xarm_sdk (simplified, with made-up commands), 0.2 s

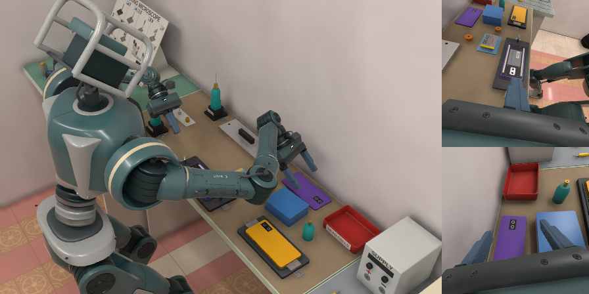R 584 -243 91, 21 -69 -69, -96 -29 0, 91. L 345 147 133, 0 -79 -62, -100 0 0, 0. Base. Camera -321 -1067 1203, 44 63 -64, 82 -57 0
right.set_servo_cartesian([584.4, -243.4, 91.2, -179.8, -46.1, -73.2])
right.set_gripper_position(703)
left.set_servo_cartesian([344.8, 147.1, 133.4, 179.9, -51.9, -90.2])
left.set_gripper_position(0)
base.move(0.0, 0.0, 0.0)

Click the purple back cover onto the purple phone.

right.set_servo_cartesian([590.2, -235.3, 79.3, -179.8, -45.4, -83.2])
left.set_servo_cartesian([344.7, 147.2, 133.3, 179.9, -51.9, -90.2])
left.set_gripper_position(2)
